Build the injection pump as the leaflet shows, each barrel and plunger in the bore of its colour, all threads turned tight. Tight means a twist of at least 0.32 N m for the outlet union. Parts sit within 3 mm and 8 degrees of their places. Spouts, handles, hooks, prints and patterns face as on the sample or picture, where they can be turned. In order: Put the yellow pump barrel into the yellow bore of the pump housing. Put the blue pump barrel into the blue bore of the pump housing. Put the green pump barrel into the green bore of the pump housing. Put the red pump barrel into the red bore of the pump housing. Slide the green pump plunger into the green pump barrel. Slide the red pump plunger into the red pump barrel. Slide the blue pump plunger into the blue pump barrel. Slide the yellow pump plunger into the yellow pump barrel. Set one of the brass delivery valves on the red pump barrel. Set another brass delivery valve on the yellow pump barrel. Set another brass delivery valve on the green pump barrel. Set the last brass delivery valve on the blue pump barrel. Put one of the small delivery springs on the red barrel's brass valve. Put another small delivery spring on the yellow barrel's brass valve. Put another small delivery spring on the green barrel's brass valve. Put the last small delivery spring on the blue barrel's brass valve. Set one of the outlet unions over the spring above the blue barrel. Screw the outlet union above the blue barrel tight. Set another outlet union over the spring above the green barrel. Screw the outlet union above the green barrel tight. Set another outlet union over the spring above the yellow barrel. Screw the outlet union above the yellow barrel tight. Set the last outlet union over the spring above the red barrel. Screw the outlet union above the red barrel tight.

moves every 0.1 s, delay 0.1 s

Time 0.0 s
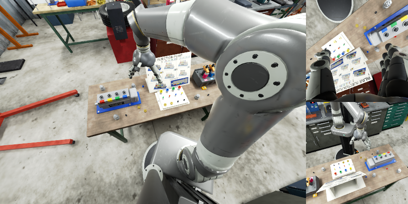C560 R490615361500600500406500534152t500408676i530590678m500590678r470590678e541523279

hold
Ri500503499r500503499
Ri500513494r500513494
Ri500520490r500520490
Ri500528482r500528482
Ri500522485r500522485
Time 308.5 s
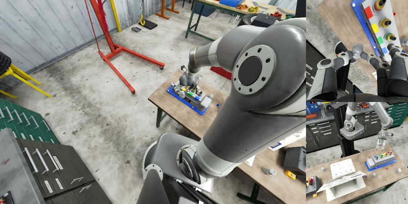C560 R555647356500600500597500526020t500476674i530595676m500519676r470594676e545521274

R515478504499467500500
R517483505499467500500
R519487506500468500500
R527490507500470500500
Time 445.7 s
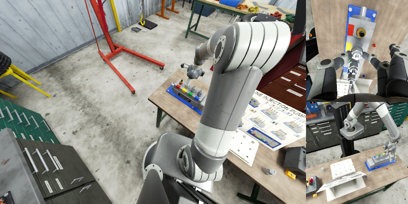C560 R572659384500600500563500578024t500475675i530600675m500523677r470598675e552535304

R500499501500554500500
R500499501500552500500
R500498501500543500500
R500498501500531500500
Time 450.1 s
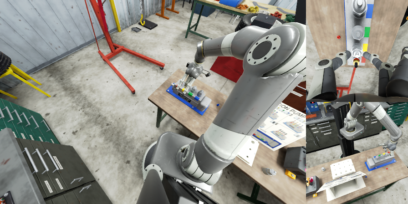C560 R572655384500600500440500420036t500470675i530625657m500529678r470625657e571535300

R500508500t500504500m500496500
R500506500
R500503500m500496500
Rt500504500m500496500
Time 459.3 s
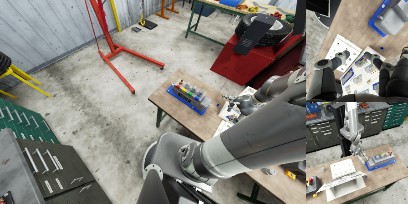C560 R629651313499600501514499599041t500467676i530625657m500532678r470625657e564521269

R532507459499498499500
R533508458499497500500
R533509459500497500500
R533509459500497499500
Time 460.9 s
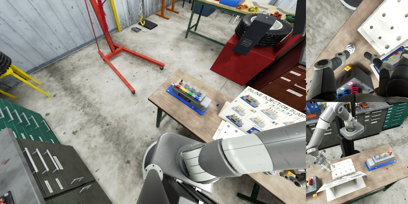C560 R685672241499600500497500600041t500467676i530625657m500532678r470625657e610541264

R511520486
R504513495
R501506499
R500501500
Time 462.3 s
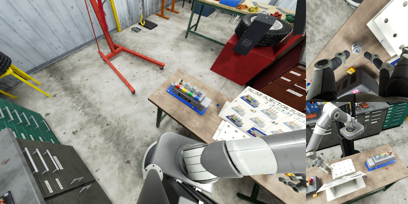C560 R690683235500600500495500600041t500467676i530625657m500532678r470625657e620549260

R499517500t500503500m500496500
R499513500t500506499i500498502m500490498r500498502
R500508500t500502500i500499500m500497500r500499500
Rt500508498i500498502m500489497r500498502
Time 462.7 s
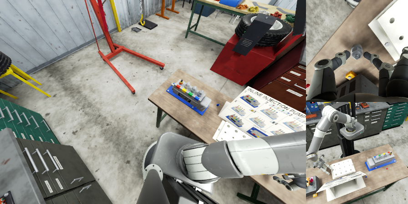C560 R690690235500600500494500600036t500468675i530625657m500528678r470625657e623552260

Rt500500501i500501499m500503501r500500499
Rt500502501m500502501
Rt500502500m500495499r500503497
Rt500514495i500498502m500477492r500500499
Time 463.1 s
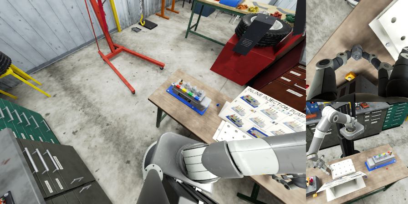C560 R690691235500600500494500600031t500471676i530624658m500526677r470621660e623553259

Rt500524490i500495504m500462483r500497502
Rt500527489i500492507m500462481r500494505
Rt500527489i500491507m500462481r500494504
Ri500492506r500496503
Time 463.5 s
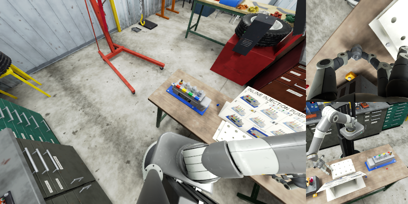C560 R690691235500600500494500600024t500474675i530618663m500521677r470614666e623553259

Ri500492506r500497502
Ri500493504r500495503
Rr500497502
R499494501500498500500i500498501r500497502
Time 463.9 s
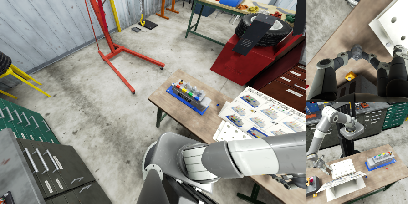C560 R690691235500600500494500600024t500474675i530609670m500521677r470609669e623553259

R498488502500495500500i500495503r500496502
R495479506500487500500i500493504r500497501
R490471511500479500500i500495503r500498501
R482467520500475500500i500497501r500496502e472474505
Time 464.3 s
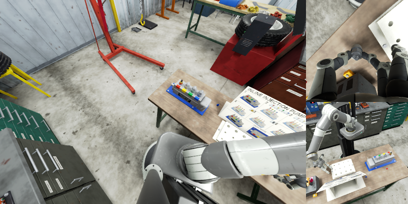C560 R689686237500600500484500599024t500474675i530603673m500521677r470604672e620549259

R474469529500474500500i500498501r500494503
R470474536500477500500r500496502
R468478537500480501500i500497501r500496502
R467482537500482501500
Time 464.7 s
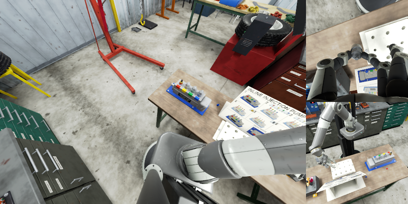C560 R679673248501600500449500586024t500474675i530599675m500521677r470599674e606537261

R467484538500484501500
R466485539500486501500i500498501r500498501
R466486539500487501500
R466487539500487501500
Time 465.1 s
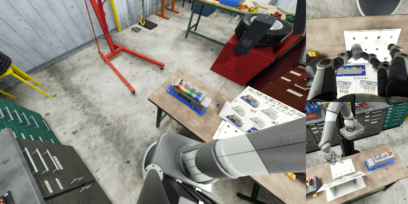C560 R664666265501600500429500570024t500474675i530596676m500521677r470597676e592529263

R466488539500487501500
R466489539500485500500
R466489540500484500500
R467489539500483501500
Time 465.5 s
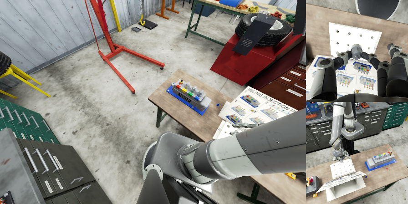C560 R648661282501600500415501553024t500474675i530595676m500521677r470597676e578524264

R467489539500483501500
R467489540501483501500
R466489540501483501500
R467489540500482501500
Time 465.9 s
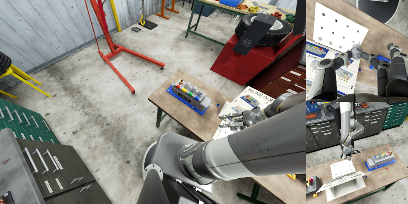C560 R633656300500600500404500529024t500474675i530595676m500521677r470597676e569521263

R468489540500482501500
R469489540501482500500
R468489540501482500500
R468489540500482501500
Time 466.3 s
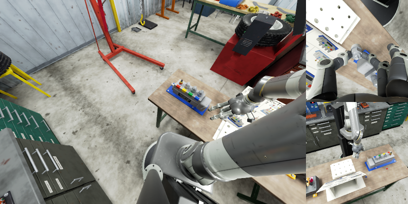C560 R619651317500600500400500502024t500474675i530595676m500521677r470597676e564520263

R468489541500482501500
R469489541501482500500
R468489541501481500500
R468489541500481501500
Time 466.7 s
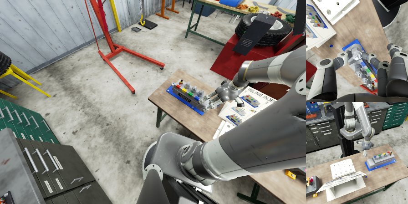C560 R604647335501600500403500474024t500474675i530595676m500521677r470597676e562520267

R470489542500481501500
R470489542501482500500
R470489541501483500500
R469490541500485501500
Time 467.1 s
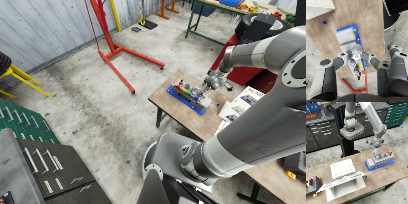C560 R590642354500600500415500447024t500474675i530595676m500521677r470597676e563522274

R470491542500486501500
R470492543501485500500
R469494543501484500500
R469498542501481500500
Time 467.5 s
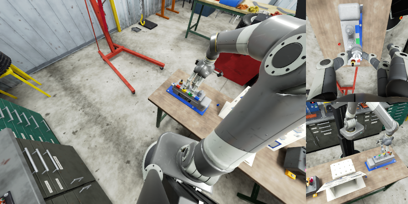C560 R577638372500600499430499429024t500474675i530595676m500521677r470597676e564526285

R471504541501479500500
R475511534501480500500
R481516526501484500500
R490516514501491501500
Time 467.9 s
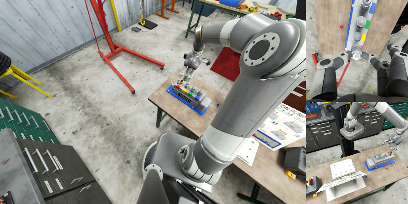C560 R564640390500600499454499411024t500474675i530595676m500521677r470597676e566533299

R496513505
R500506500501500500500
R500501499
hold
